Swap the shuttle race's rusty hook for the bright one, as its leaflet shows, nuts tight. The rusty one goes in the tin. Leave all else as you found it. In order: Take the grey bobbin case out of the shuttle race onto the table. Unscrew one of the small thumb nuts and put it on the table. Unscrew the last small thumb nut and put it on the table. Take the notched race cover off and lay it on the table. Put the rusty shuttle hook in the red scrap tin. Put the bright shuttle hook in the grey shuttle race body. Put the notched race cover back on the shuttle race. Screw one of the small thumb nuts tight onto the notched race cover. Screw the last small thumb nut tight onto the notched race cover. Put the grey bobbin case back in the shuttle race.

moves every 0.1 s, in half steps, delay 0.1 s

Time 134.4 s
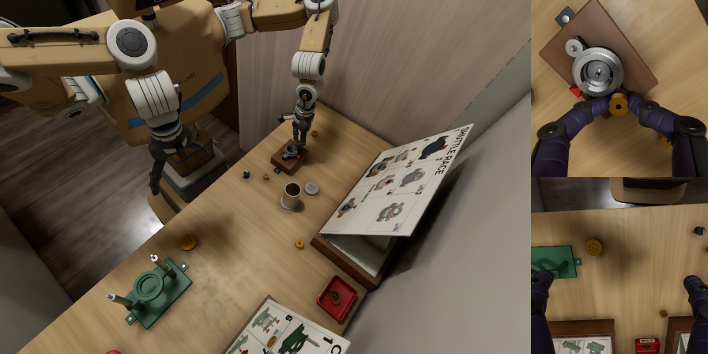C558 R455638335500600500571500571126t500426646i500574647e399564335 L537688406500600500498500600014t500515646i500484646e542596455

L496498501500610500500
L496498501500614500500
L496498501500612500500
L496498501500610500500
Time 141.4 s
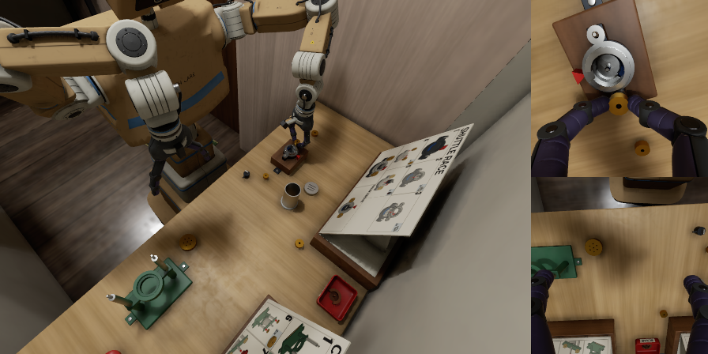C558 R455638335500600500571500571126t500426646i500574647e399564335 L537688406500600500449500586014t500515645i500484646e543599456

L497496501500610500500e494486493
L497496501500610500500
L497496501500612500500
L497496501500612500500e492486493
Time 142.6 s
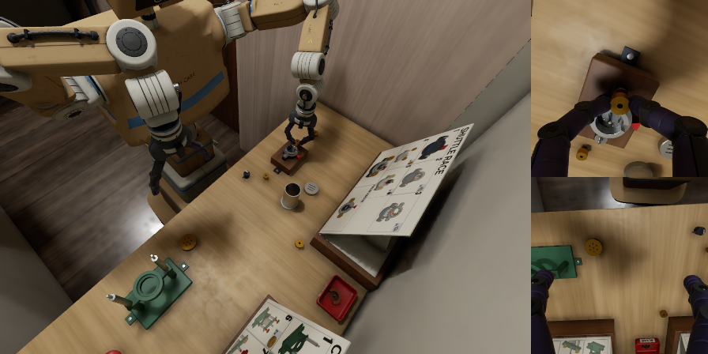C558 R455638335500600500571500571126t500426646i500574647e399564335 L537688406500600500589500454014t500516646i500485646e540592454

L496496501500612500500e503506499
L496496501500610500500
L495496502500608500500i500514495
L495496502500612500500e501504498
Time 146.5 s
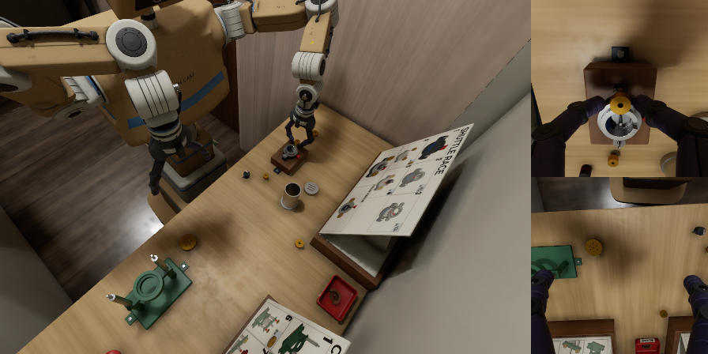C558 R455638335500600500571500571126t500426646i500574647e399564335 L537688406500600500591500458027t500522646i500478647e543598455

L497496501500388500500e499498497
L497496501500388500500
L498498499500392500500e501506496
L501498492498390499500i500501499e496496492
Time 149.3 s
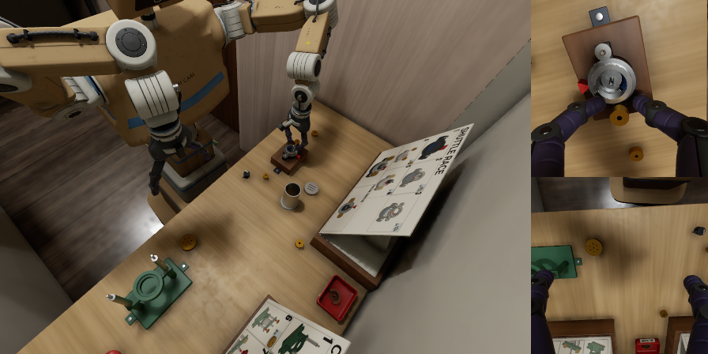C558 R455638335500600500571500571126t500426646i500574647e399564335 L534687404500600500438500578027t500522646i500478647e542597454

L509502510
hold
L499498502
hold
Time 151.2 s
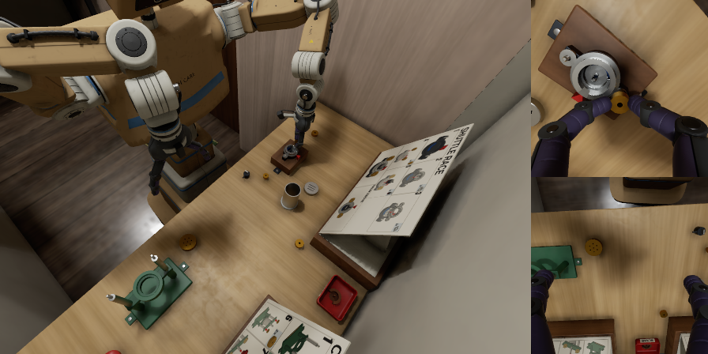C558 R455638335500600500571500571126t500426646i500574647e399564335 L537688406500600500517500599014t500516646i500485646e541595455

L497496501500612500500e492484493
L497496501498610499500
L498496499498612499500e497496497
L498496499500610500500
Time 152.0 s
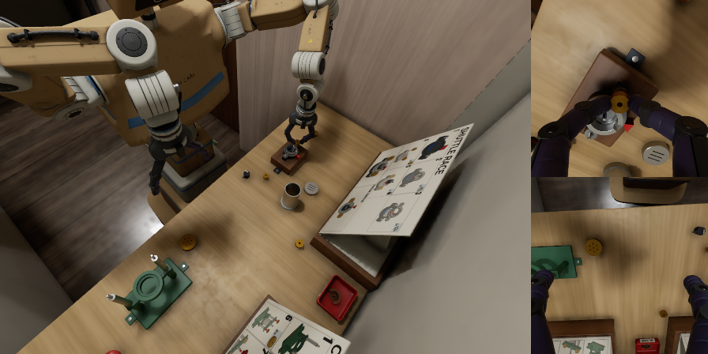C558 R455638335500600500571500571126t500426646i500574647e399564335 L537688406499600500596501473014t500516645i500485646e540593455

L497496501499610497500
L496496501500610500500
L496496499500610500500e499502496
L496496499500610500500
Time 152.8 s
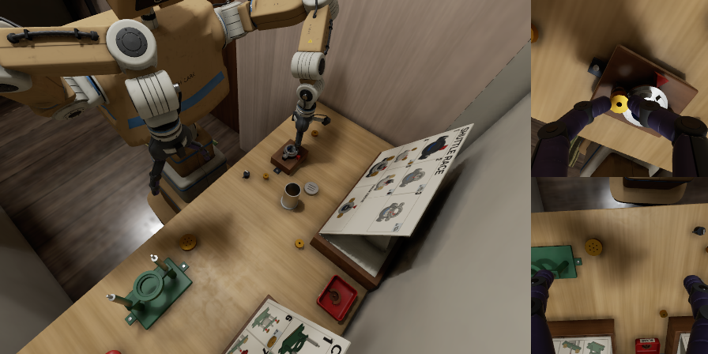C558 R455638335500600500571500571126t500426646i500574647e399564335 L537688406500600500464500407014t500515645i500484646e540592454

L497496501500610500500e499504496
L496496501500612500500
L497496501500612500500
L497496501500608500500
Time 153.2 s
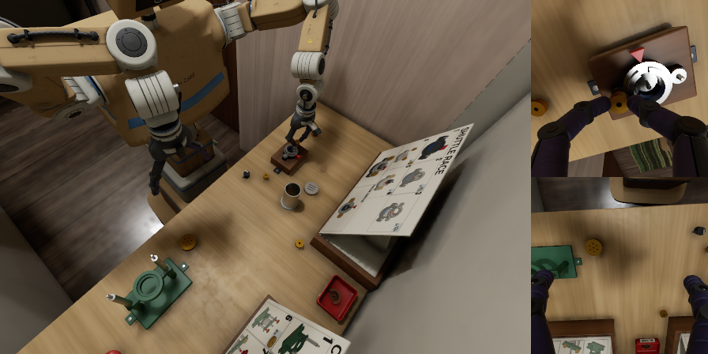C558 R455638335500600500571500571126t500426646i500574647e399564335 L537688406500600500407500464014t500516645i500484646e539592454

L497496501500584500500
L497496501498544499500
hold
hold
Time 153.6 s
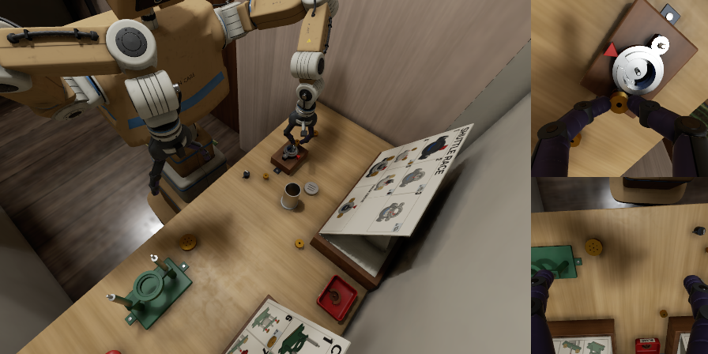C558 R455638335500600500571500571126t500426646i500574647e399564335 L537688406500600500400500502014t500516645i500484646e539590454

Lt500493497i500512495
Lt500498499i500504499
L497494501t500501500i500499500
Lt500503500i500497500
Lt500504500i500496500
hold
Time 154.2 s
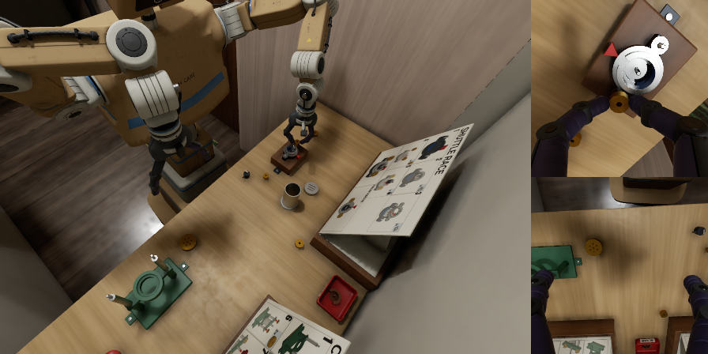C558 R455638335500600500571500571126t500426646i500574647e399564335 L537687406500600500400500502019t500518646i500482647e539590454

hold
Lt500501500
L497498501500492500500t500501500i500499500
L497498501500454500500
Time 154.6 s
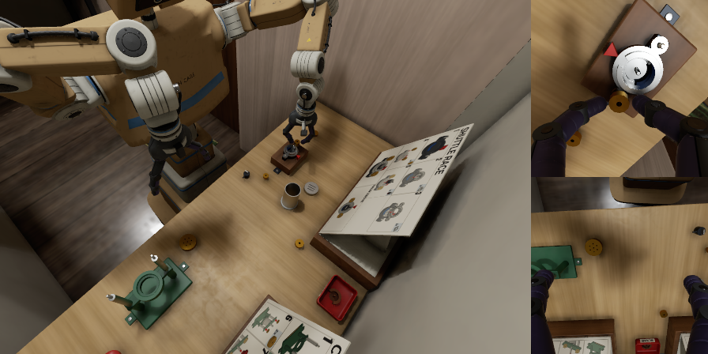C558 R455638335500600500571500571126t500426646i500574647e399564335 L537687406500600500400500499025t500521646i500479647e539590454

L497498501500414500500
L497498501500394500500
L497496501502390501500e504510495
L497496501502388501500
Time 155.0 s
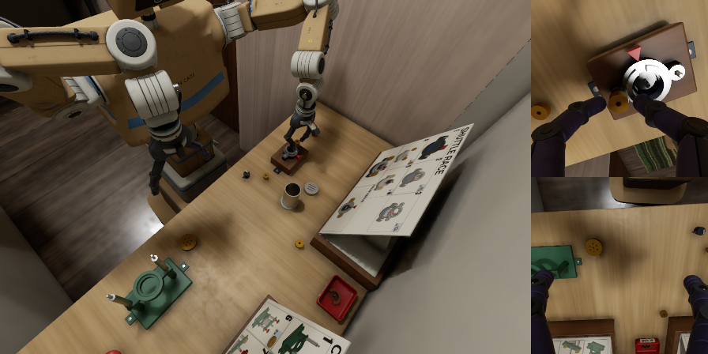C558 R455638335500600500571500571126t500426646i500574647e399564335 L537687406500600500426500433026t500521646i500479647e540593455

L498498499501390498500
L497498501501392498500
L497496501500390500500
L497498501500390500500
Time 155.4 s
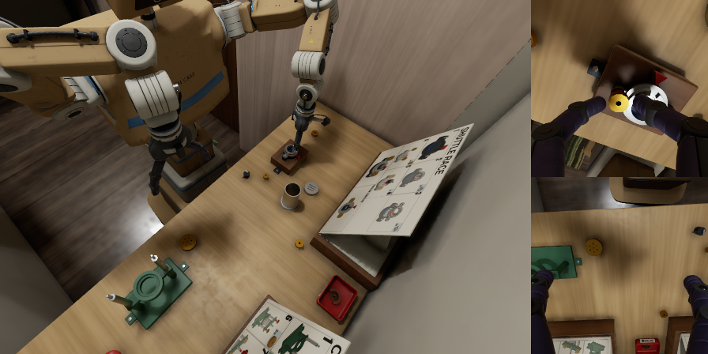C558 R455638335500600500571500571126t500426646i500574647e399564335 L537687405500600500489500401026t500521646i500479647e541595455

L497498501500388500500e503514497
L497498501500388500500e501506498
L497496501500390500500e497496497
L497496501500390500500
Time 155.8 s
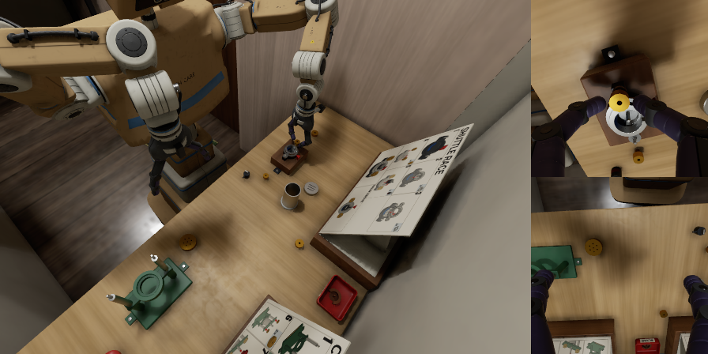C558 R455638335500600500571500571126t500426646i500574647e399564335 L537687406500600500574500432026t500522646i500479647e542597456

L497498501500390500500e500506494
L497498501500388500500e498496495
L497496501500388500500
L497496501500388500500e499504496
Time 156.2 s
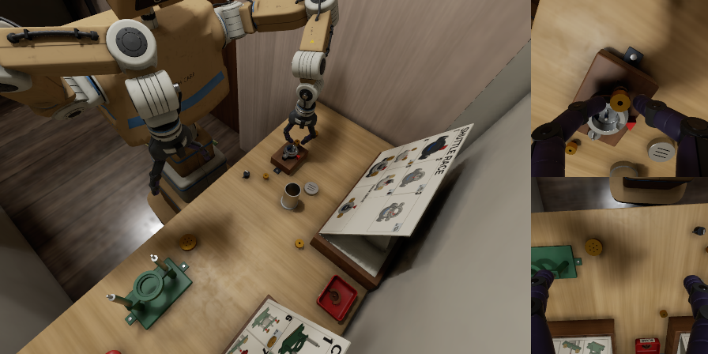C558 R455638335500600500571500571126t500426646i500574647e399564335 L537687406500600500600500508026t500522646i500479647e542598456

L499498502500388500500e498498495
L498498499500390500500
L497498501500392500500e499504496
L497498501499388502500e497496497
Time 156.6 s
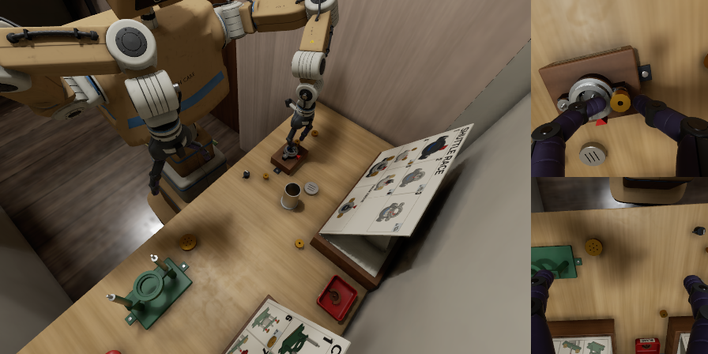C558 R455638335500600500571500571126t500426646i500574647e399564335 L537687406500600500561500579026t500522646i500479647e542598455

L497496501500388500500
L497496501500388500500e501502498
L497498501500390500500e499498497
L497498501500390500500
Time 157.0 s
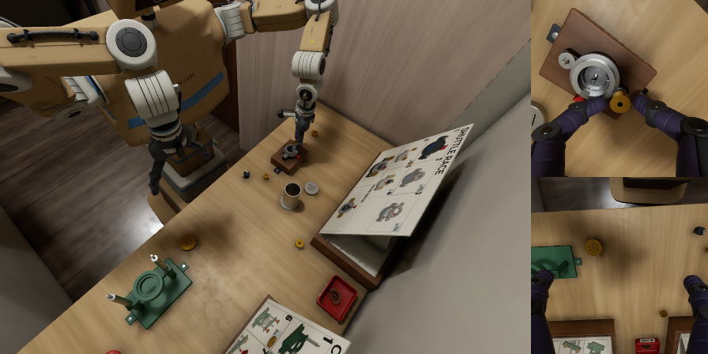C558 R455638335500600500571500571126t500426646i500574647e399564335 L537687405500600500482500598026t500522646i500479647e542597455

L499498502500398500500
L499496502500436500500e501504498
L497496501500478500500
hold
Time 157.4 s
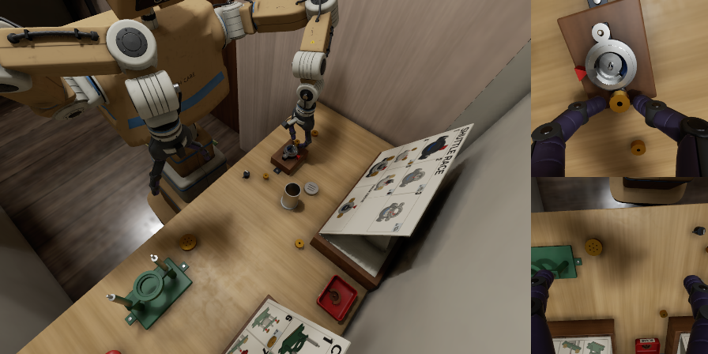C558 R455638335500600500571500571126t500426646i500574647e399564335 L537687406500600500438500578026t500522646i500479647e542598455

hold
Lt500496500i500505500
hold
Lt500496500i500505500
Lt500496500i500505500
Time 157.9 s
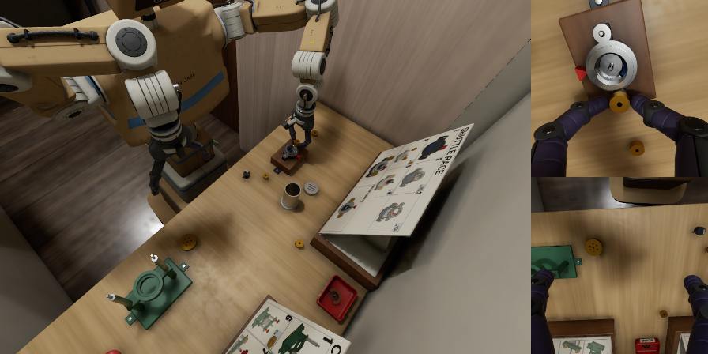C558 R455638335500600500571500571126t500426646i500574647e399564335 L537687405500600500438500578020t500519646i500482647e543598455

Lt500500501i500502499
Lt500495498i500510496
Lt500489495i500518492
Lt500485493i500522490
L497498501500506500500
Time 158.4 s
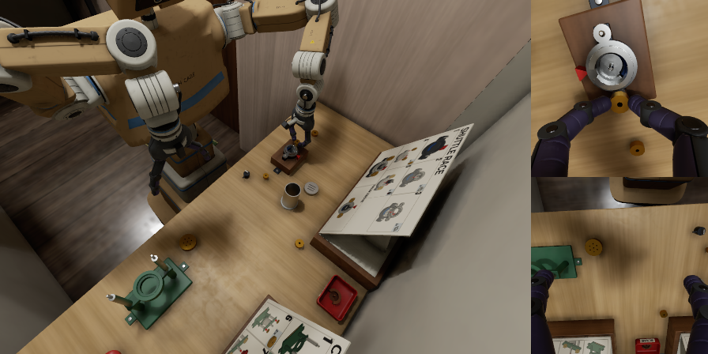C558 R455638335500600500571500571126t500426646i500574647e399564335 L537687405500600500438500578015t500516645i500485646e543598455

L497496501500544500500i500522490
L497496501500584500500
L497496501500602500500
L497496501500608500500e493484495
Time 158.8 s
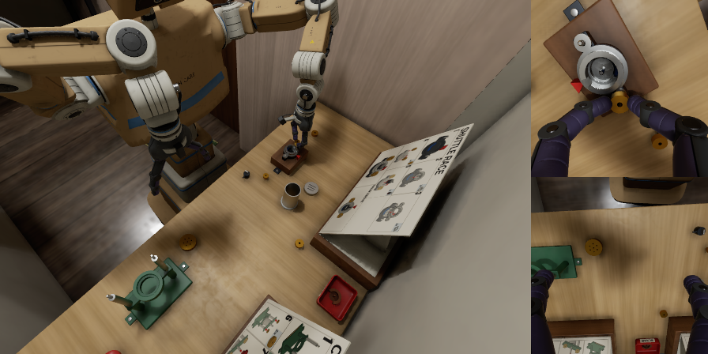C558 R455638335500600500571500571126t500426646i500574647e399564335 L537687406500600500475500597014t500516645i500485646e542598455

L497496501500606500500
L497496501498608499500
L498496499498606499500e493486495
L498496499500608500500
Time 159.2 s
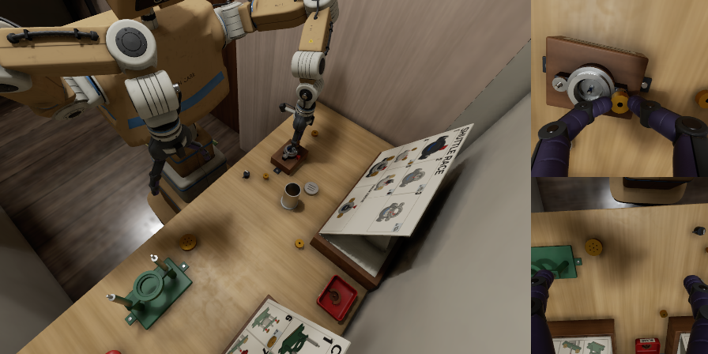C558 R455638335500600500571500571126t500426646i500574647e399564335 L537687406500600500561500579014t500516645i500485646e541594455

L498496499500606500500
L498496499500606500500e499502496
L498496499498608499500
L498496499498608499500
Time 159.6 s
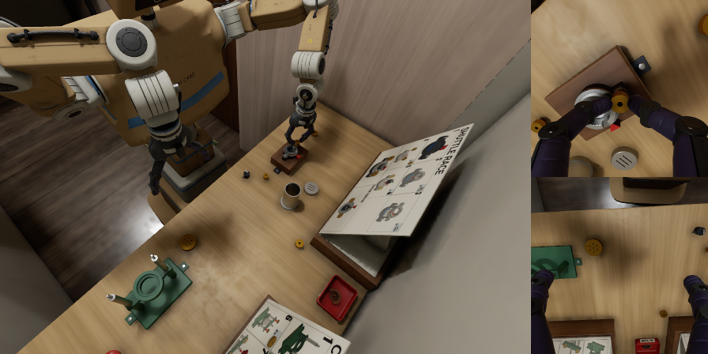C558 R455638335500600500571500571126t500426646i500574647e399564335 L537687406499600500599501512014t500516645i500485646e540593455

L498496499501606498500e498498495
L498496499501606498500
L496496499500606500500e501504496
L496496499500606500500
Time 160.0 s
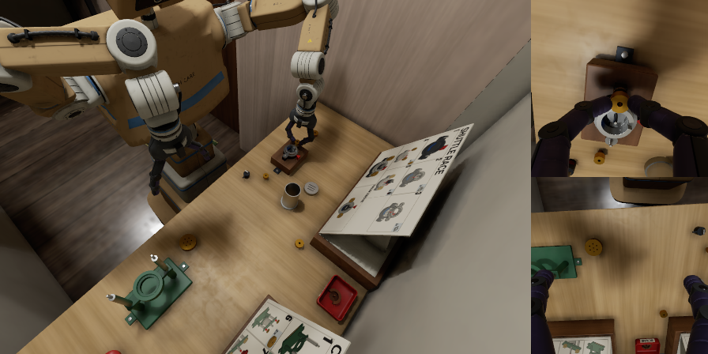C558 R455637335500600500571500571126t500426646i500574647e399564335 L537687406500600500578500437014t500516645i500485646e540592454

L496496499498608499500
L496496499498606499500e501504498
L496496499500606500500
L496496499500606500500
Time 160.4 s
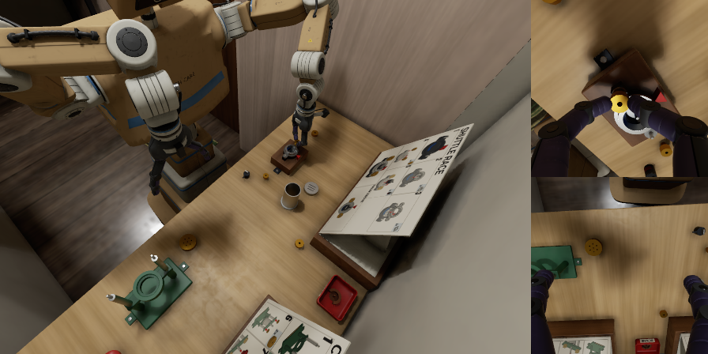C558 R455638335500600500571500571126t500426646i500574647e399564335 L537687406500600500519500402014t500516645i500485646e540592454

L496496501500608500500e501504498
L496496501500606500500
L496496501500604500500
L494496500500606500500e503506499
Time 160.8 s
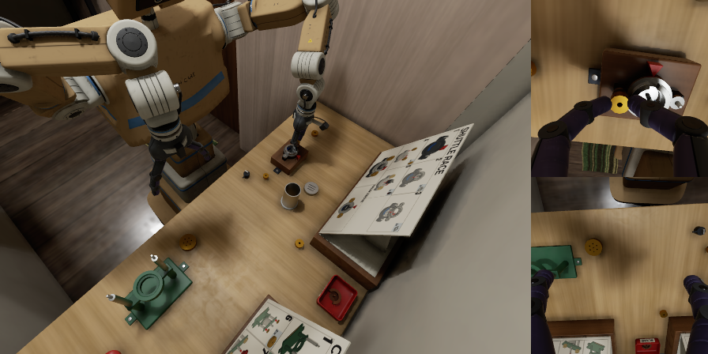C558 R455638335500600500571500571126t500426646i500574647e399564335 L537687405500600500435500424014t500516645i500485646e539591454

L492496504500608500500
L495498502500598500500
L497500501500564500500
Lt500496499i500514494
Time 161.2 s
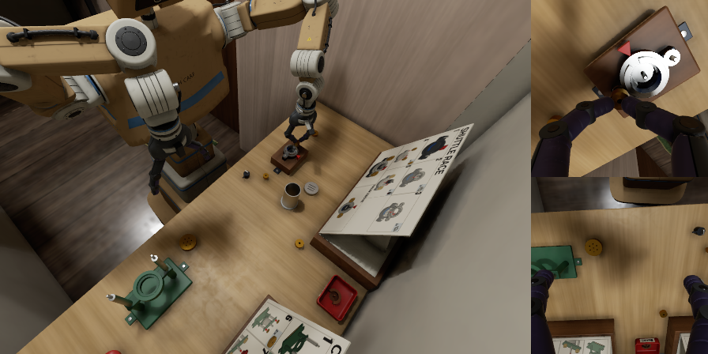C558 R455637335500600500571500571126t500426646i500574647e399564335 L537686406501600500402501481006t500510643i500488644e539591454

L496504499
Lt500494498i500515494
hold
Lt500498499i500510496
Lt500506502i500499500
Lt500511503i500491502
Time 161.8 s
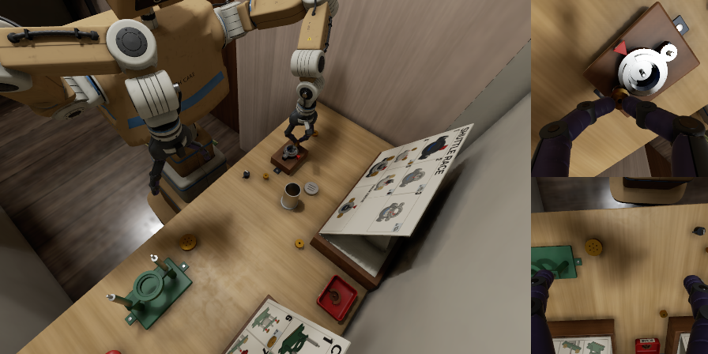C558 R455638335500600500571500571126t500426646i500574647e399564335 L537686406500600500402500482006t500511643i500488644e539591454

Lt500512503i500489502
L496504501500500500500t500514504i500488503
Lt500515504i500494501
Lt500507502i500499500
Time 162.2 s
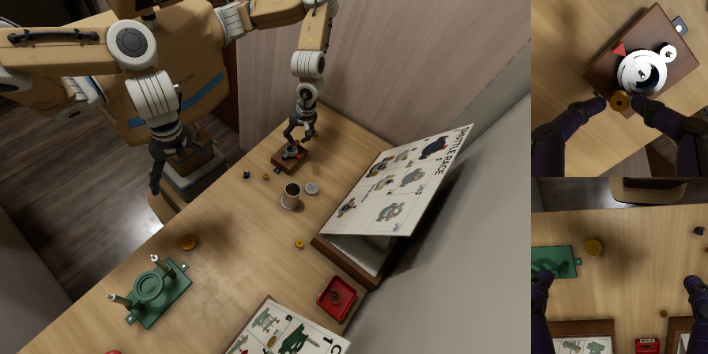C558 R455638335500600500571500571126t500426646i500574647e399564335 L537687406500600500402500483030t500524646i500477647e539591454

Lt500499500
L497498501t500496500
L497500501i500501500
hold
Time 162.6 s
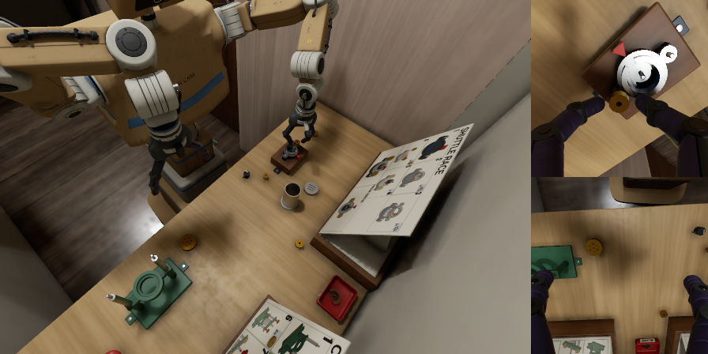C558 R455637335500600500571500571126t500426646i500574647e399564335 L537687406500600500402500482029t500523647i500478646e540591454

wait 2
Lt500494499i500505500
hold
Lt500494500i500505500
Lt500498500i500505500
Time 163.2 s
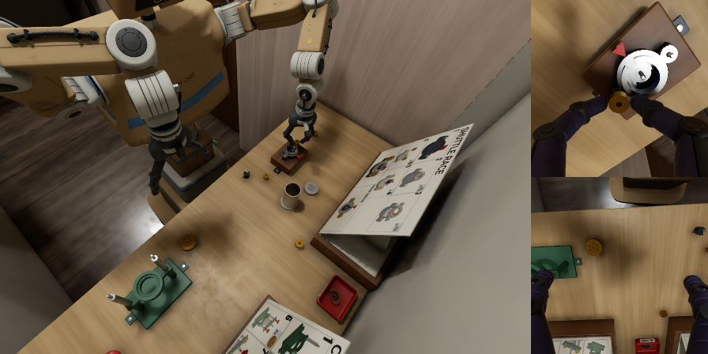C558 R455638335500600500571500571126t500426646i500574647e399564335 L537688406500600500402500482020t500518646i500481647e540592454

Lt500497499i500505499
Lt500492496i500513495
Lt500486494i500520491
Lt500485494i500521490
L497498501500518500500t500485494i500522491
L497498501500546500500
L497496501500550500500
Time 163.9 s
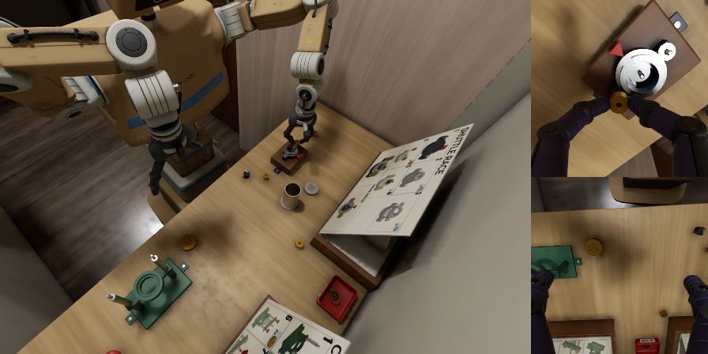C558 R455638335500600500571500571126t500426646i500574647e399564335 L537688406500600500400500492015t500515646i500484646e540592454

L497496501500526500500i500521491
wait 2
Lt500489496i500516494
Lt500496499i500506498
Lt500501500i500499500
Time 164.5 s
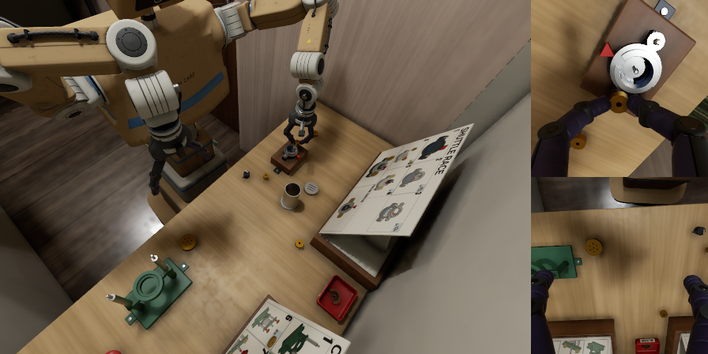C558 R455638335500600500571500571126t500426646i500574647e399564335 L537688406500600500400500510015t500516646i500484646e539591454

L498498499500502500500t500503500i500497500
Lt500505500i500495500
Lt500507500i500494500
Lt500505500i500496500
hold
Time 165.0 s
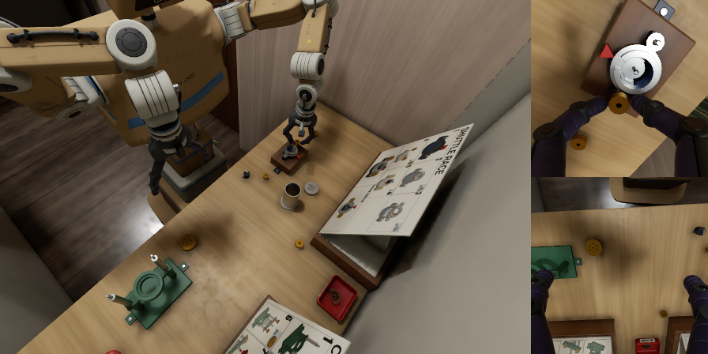C558 R455638335500600500571500571126t500426646i500574647e399564335 L537688405500600500401500511027t500522646i500478647e539591454

L499494502
L497476501
L494462498500492500500
L480466484500460500500
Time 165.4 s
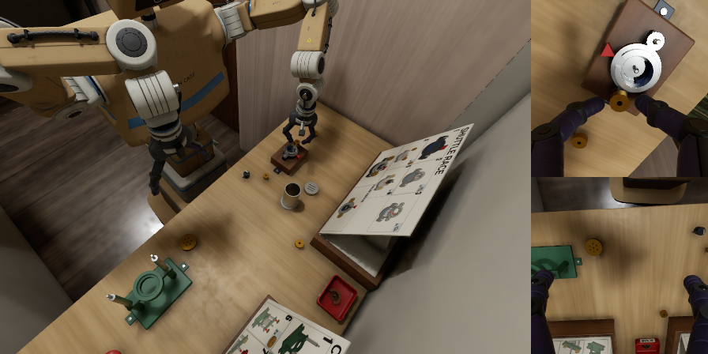C558 R455638335500600500571500571126t500426646i500574647e399564335 L537686405500600500401500511029t500523646i500477647e539590454

L465476468500424500500
L453488455500406500500
L448494449500404500500
L446496448500402500500
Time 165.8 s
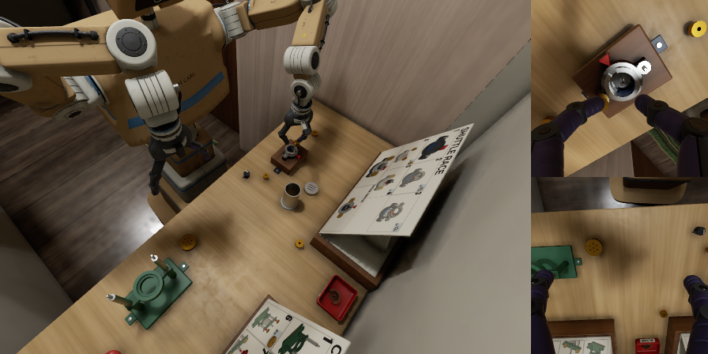C558 R455638335500600500571500571126t500426646i500574647e399564335 L529681398500600500410500455030t500523646i500477647e535590446

L446498450500404500500
L446498450500402500500
L446500450500402500500e463504444
L450510452500404500500e461506445
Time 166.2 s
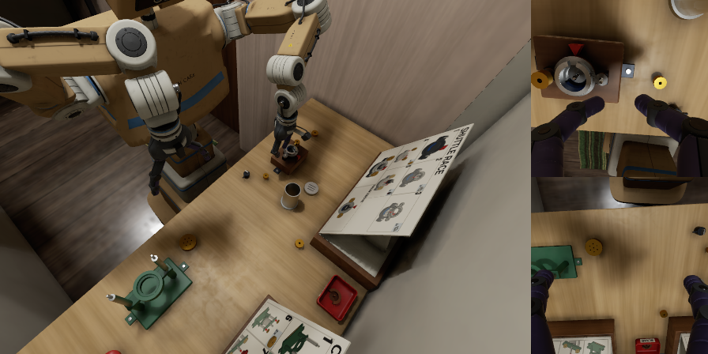C558 R455638335500600500571500571126t500426646i500574647e399564335 L518681386500600501463500407030t500523646i500477647e529592434

L454520456498404499500e469524450
L467532469498404499500e480532461
L479540482500404500500e487530472
L488538491498404499500
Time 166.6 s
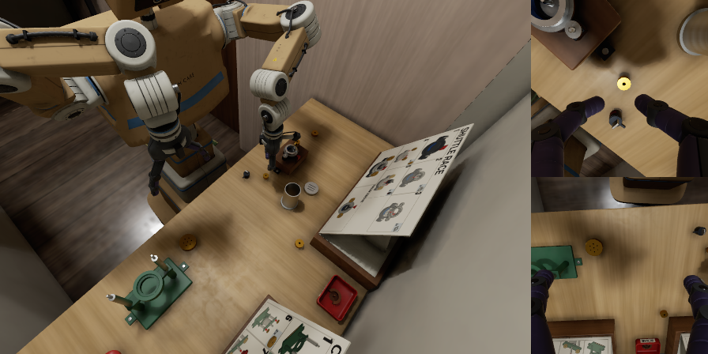C558 R455637335500600500571500571126t500426646i500574647e399564335 L510687378500600501533501406030t500523646i500477647e524598425

L494530498498410499500
L499514502498444499500
hold
hold
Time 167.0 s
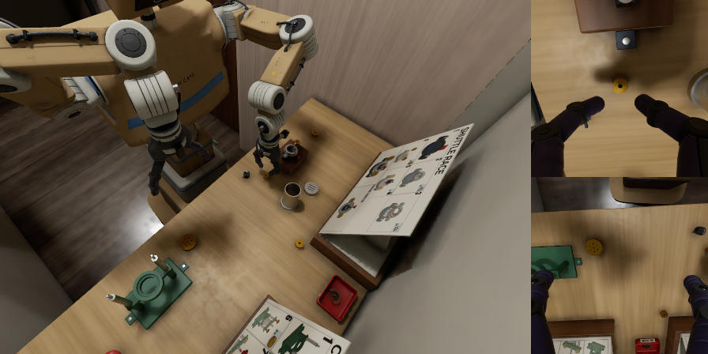C558 R455638335500600500571500571126t500426646i500574647e399564335 L509692377500600500575500434030t500523646i500477647e525603424

hold
hold
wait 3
L501524504
L502546505
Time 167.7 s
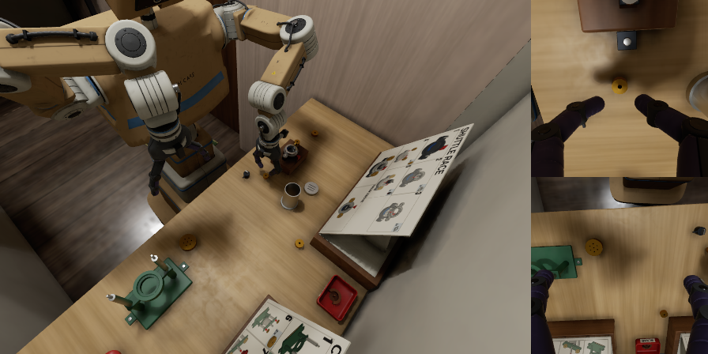C558 R455638335500600500571500571126t500426646i500574647e399564335 L509692377500600500576500435030t500523646i500477647e525603424

L501540504
L499524502
L499516504
L499510504
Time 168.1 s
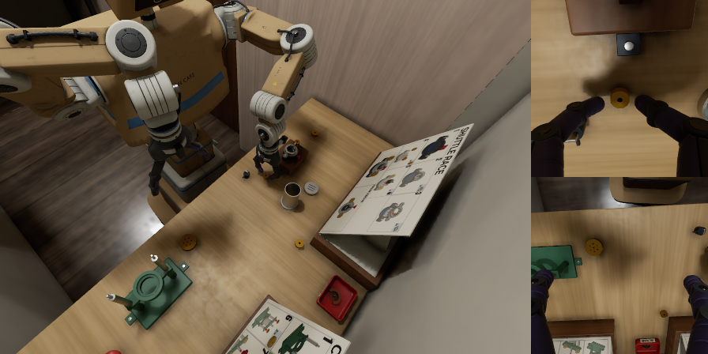C558 R455638335500600500571500571126t500426646i500574647e399564335 L509701377500600500576500435030t500523646i500477647e526609423

L499506502
hold
hold
hold
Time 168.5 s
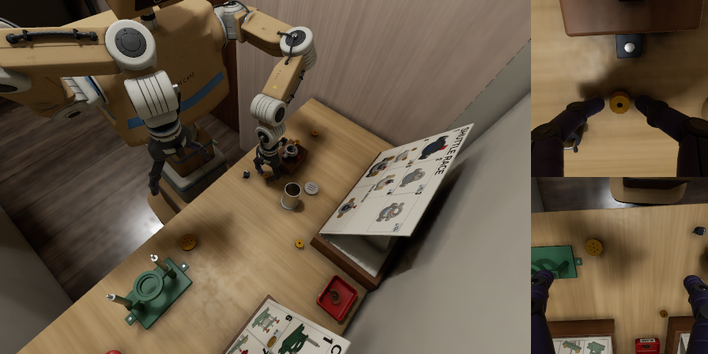C558 R455638335500600500571500571126t500426646i500574647e399564335 L509703377500600500576500435030t500523646i500477647e526610423

Lt500495500i500505500
hold
Lt500495500i500505500
Lt500495500i500505500
Lt500495500i500505500
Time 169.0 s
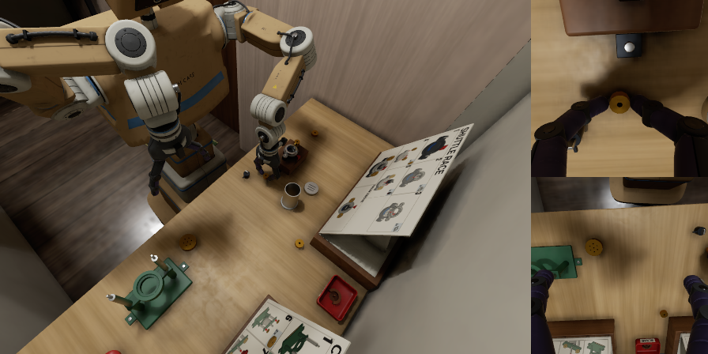C558 R455638335500600500571500571126t500426646i500574647e399564335 L509703377500600500576500435018t500517646i500483647e526610423

Lt500501500i500502500
Lt500497498i500506497
Lt500492497i500512495
Lt500488495i500515493
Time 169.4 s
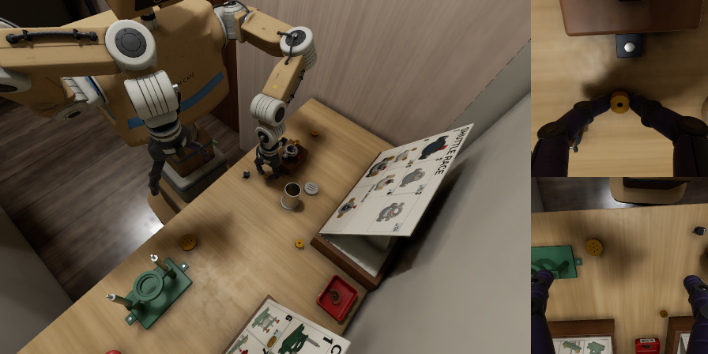C558 R455638335500600500571500571126t500426646i500574647e399564335 L509703377500600500576500435015t500517646i500485646e526610423

Lt500489496
L499492504i500515494
L499482504
L499474502499476502500
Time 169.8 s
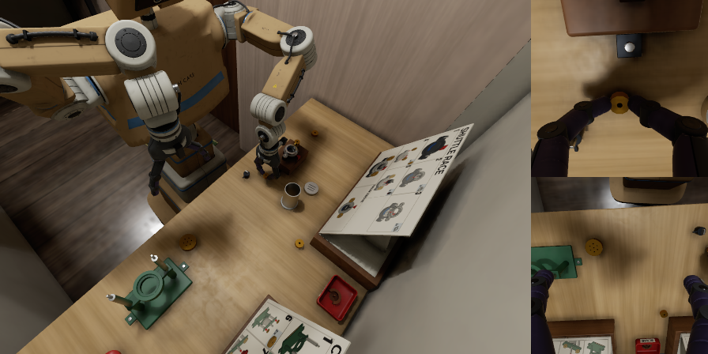C558 R455638335500600500571500571126t500426646i500574647e399564335 L509701377500600500576500435014t500516645i500485646e526609423

L499468502499436502500e499480504
L501460503502408501500e497474503
L502452505502400501500e494468504
L505446508500398500500e498460512
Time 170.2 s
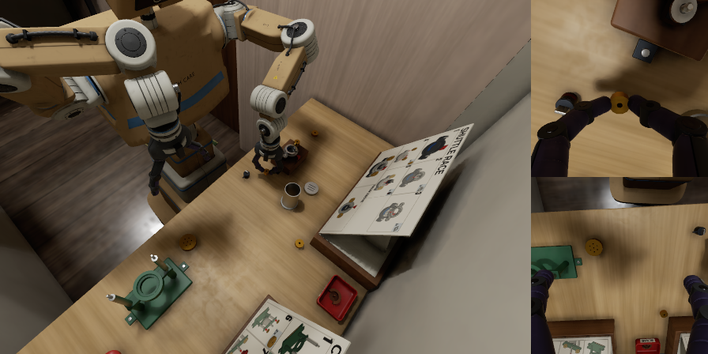C558 R455638335500600500571500571126t500426646i500574647e399564335 L509695377500600500598500480014t500516645i500485646e526605424

L510442514500400500500e501456520
L518444520500398500500e506458525
L528454527502398501500e510462531
L536464536502396501500e519474537
